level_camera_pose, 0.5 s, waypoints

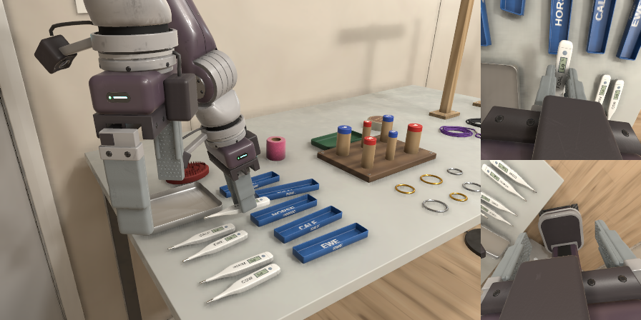R -89 177 327, 0 100 0, -12 0 -99, 94. L -2 326 565, 21 97 9, 45 -1 -90, 18. Camera 1168, -1 41 91, 100 2 0
R478544332500600500488500401094 L500582391521597509545499410018

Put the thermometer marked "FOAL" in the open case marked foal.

L517583421521597507537499407015
